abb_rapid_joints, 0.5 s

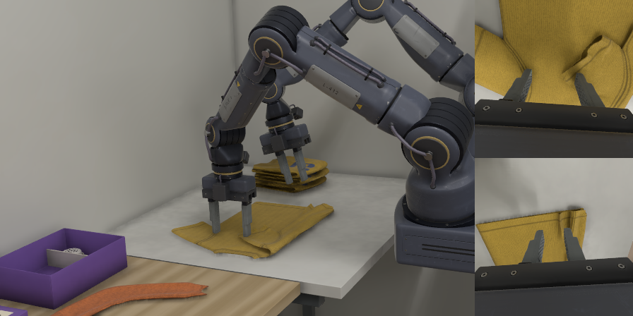R joints -20 53 -10 81 -8 66 110, 483 -86 863, -26 -1 -96, -96 -1 26, 30. L joints 0 54 8 86 -37 48 -58, 533 151 801, -1 0 -100, -100 -1 1, 66. Torso joints 499. Base. Camera -308 1589 1362, 48 -85 -23, -87 -48 -5
T_ROB_R: MoveAbsJ [-20.4,53.2,-10.2,81.4,-8.4,65.9,109.6], vmax, fine, tool0;
T_ROB_R: g_MoveTo 30.2;
T_ROB_L: MoveAbsJ [0.5,54.2,8.0,86.3,-37.0,48.0,-57.7], vmax, fine, tool0;
T_ROB_L: g_MoveTo 66.2;
Set_torso [499.0];
Set_base [0.0,0.0,0.0];

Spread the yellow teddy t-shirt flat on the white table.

T_ROB_L: MoveAbsJ [1.0,56.5,8.6,80.8,-36.3,50.7,-60.0], vmax, fine, tool0;
